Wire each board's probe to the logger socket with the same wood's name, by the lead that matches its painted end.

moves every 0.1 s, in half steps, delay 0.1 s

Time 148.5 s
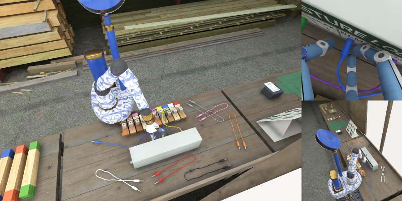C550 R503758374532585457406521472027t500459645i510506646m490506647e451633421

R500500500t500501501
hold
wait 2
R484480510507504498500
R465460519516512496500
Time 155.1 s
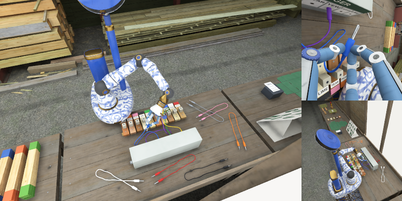C550 R490729392444562445420444519005t500478646i507501648m498501645e474669486

R620500518519456533500e528520456
R614502518519458533500
R605500519521458535500
R594498520521456535500
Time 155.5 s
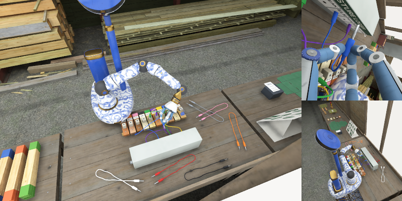C550 R516729396447556436436424486005t500478646i507501648m498501645e480674477

R582498521521458535500
R570498523520458537500
R560498524519458539500
R546494527519458539500
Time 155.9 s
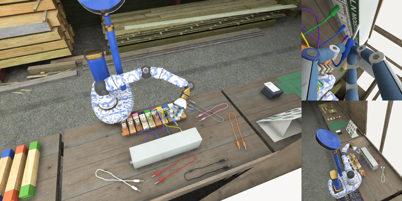C550 R533728401454552428469415458006t500478646i507501648m497501645e485681468

R536492527518460539500
R524492530518460539500
R514492531518460539500
R500490534518460539500
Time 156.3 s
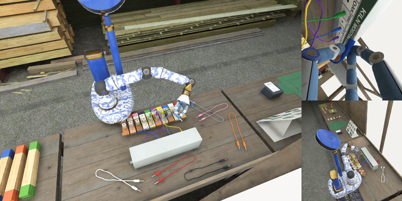C550 R540727407463550422511418443006t500478646i507501648m497501645e485684468

R493488536518460539500
R489486536515460540500
R485486535515460540500
R485484535515460540500
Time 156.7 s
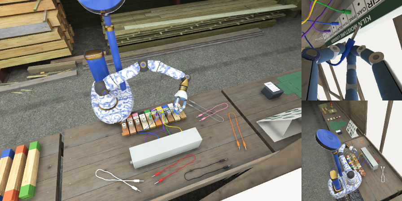C550 R539724415473549417551435444005t500478646i507501648m497501645e480675478

R485484535513460539500
R485484535513458539500
R484482533511458541500
R484478533509458540500e463438499
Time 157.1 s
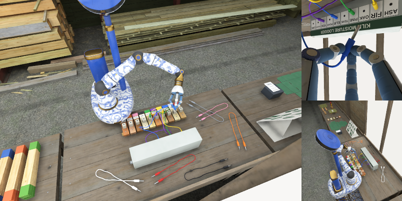C550 R536721422485551415583460461005t500478646i507501648m497501645e471663485

R485478535509458538500e464430481
R485484535509458538500e465436477
R485498535508458536500e470452482
R488536532506466529500e484478491
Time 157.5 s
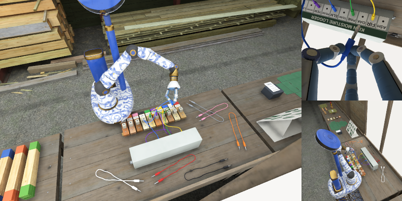C550 R533717430498553416599489491005t500478646i507501648m497501645e463649483

R488570526502476520500t500516493i476488482m519489485e503506503
R493582517501488511500t500513495i479490486m516491489
R495578509501496504500t500514494i478490485m517491488
R499562504t500516493i476488482m519489486
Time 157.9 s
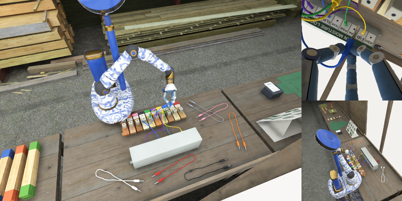C550 R531732435504555416600502507006t500477646i507502648m497501646e463649483

R499542502t500518492i474487480m521488484
R498520499t500516493i475488482m519489486
Rt500513495i479490486m516491489
hold
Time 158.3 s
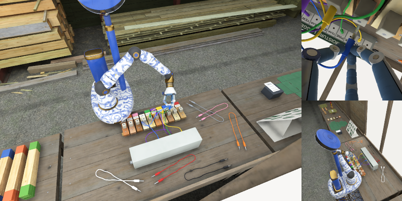C550 R531740435504555416600502506006t500478646i507501648m497501646e466654485

hold
R499502504494500500500t500513494e503508503
R496506505485500500500e509516505
R497510503
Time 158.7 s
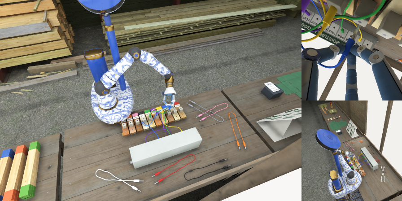C550 R531740436504552415600503506006t500477646i507501648m497501646e466655485

R498512499496500501500
R498510499
R500508500
R500506500
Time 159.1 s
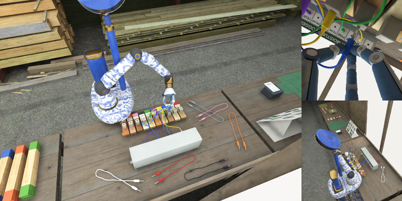C550 R531742436504549413600503506006t500478646i507502648m497501646e468658486

hold
hold
hold
R500506500t500519490i472486477m523487481
R500516500t500523488i468484473m526485477
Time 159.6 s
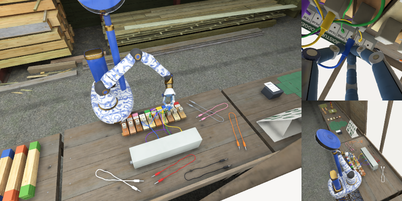C550 R531743436504549413600503506006t500478646i507501648m497501646e468658486

R500520500i468484472m527485476
R500520500
R501522498t500525486i465482468m530483472
R500520500t500528484i463481463m533482467
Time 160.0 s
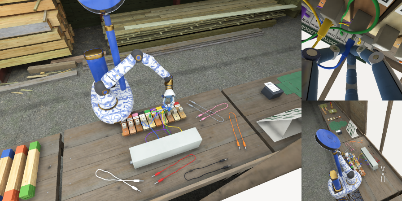C550 R531746436504549413600503506005t500478646i506501648m497501645e469661487

R500520500t500531481i461480458m535480462
R501520498
R502516499
R502510501
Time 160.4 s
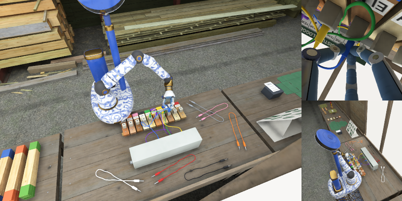C550 R530749436504548413600503506004t500479645i506501647m497501645e470663487

Rm535481463
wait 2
R502510501
hold
R500504500
R500498500
R500496500
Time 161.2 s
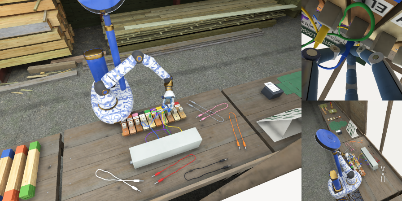C550 R530749436504549413600503506004t500479645i506501647m497501645e470662487

hold
hold
Rt500495498i489496491m505497495
Rt500484498i504505499m493505501
hold
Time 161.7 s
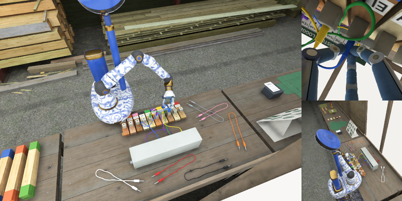C550 R531749436504549413600503506007t500475645i507501647m496501645e470662487

Rt500481499
Rt500491501m497502501
Rt500498503
hold
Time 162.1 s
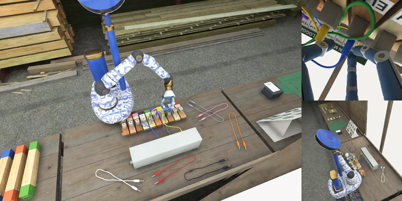C550 R530749436504549413600503506027t500458644i510506646m491506646e470662487

Rt500503502
hold
hold
hold
R499484523e495490496
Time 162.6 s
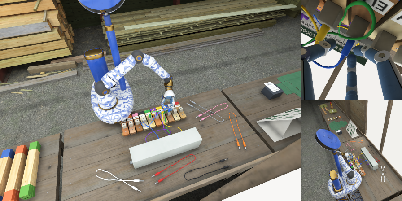C550 R530749436504549413600503506026t500461647i510506647m490506646e470662487

R499462544e490476493
R493428538e476454489
R483404514501502496500e465432477
R471406470511516485500
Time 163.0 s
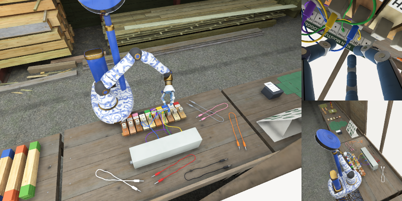C550 R529737443505549413600503507026t500461647i510506647m490506646e467656486

R463422430521532471500
R456446405526540464500
R451464393526542462500
R450478391526540464500
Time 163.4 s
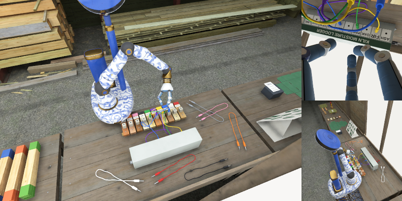C550 R521723427498563422597481482026t500461647i510506647m490506646e457638474

R448486390525538466500
R446492390522536467500
R446496390522534469500
R448498390522534469500
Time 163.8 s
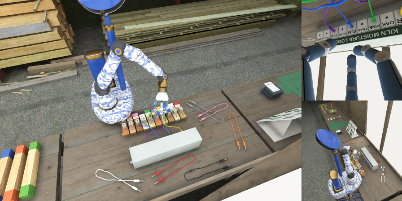C550 R509721403496577436580464451026t500461647i510506647m490506646e448627459

R446498388522534469500
R446498388522534469500
R446498390522534467500
R446498390522534467500
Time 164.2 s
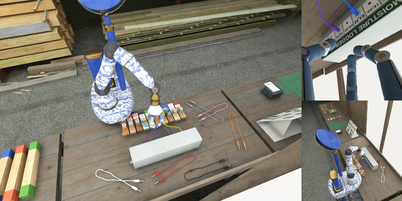C550 R498721379500587451554459427026t500461647i510506647m490506646e440622446

R446498390522534467500
R446498390522534467500
R444498389522534469500
R444500387522532469500
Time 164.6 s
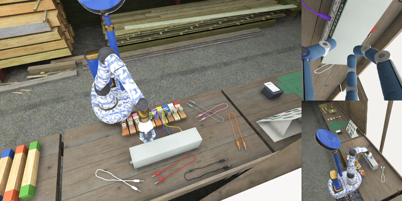C550 R487721354512593466522464409026t500461647i510506647m490506646e435622432

R444502387520532468500
R444506389520534468500
R445512391521534467500
R445526393523536465500
